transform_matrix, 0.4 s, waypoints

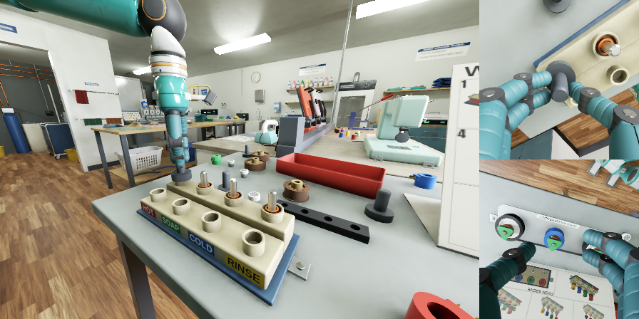R 361 -292 242, 1 0 -100, -52 86 0, 49, tips 0 -34 146, 12 33 147, -12 33 147. L 298 382 99, 1 0 -100, -42 -91 0, 16, tips 0 17 145, 12 -16 146, -12 -16 146. Base. Camera 172 68 186, 66 70 -28, 73 -68 0
right matrix: -0.856 -0.518 0.010 0.361 -0.518 0.856 0.001 -0.292 -0.009 -0.004 -1.000 0.242; gripper: 0.049; thumb: 0.000 -0.034 0.146; index: 0.012 0.033 0.147; middle: -0.012 0.033 0.147
left matrix: 0.910 -0.415 0.009 0.298 -0.415 -0.910 -0.002 0.382 0.009 -0.002 -1.000 0.099; gripper: 0.016; thumb: 0.000 0.017 0.145; index: 0.012 -0.016 0.146; middle: -0.012 -0.016 0.146
base: 0.000 0.000 0.000

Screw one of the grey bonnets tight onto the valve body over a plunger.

right matrix: -0.856 -0.518 0.009 0.361 -0.518 0.856 0.001 -0.292 -0.009 -0.004 -1.000 0.242; gripper: 0.050; thumb: 0.000 -0.035 0.146
left matrix: 0.905 0.424 0.006 0.300 0.424 -0.905 -0.005 0.382 0.003 0.007 -1.000 0.099; gripper: 0.015; thumb: 0.000 0.016 0.145
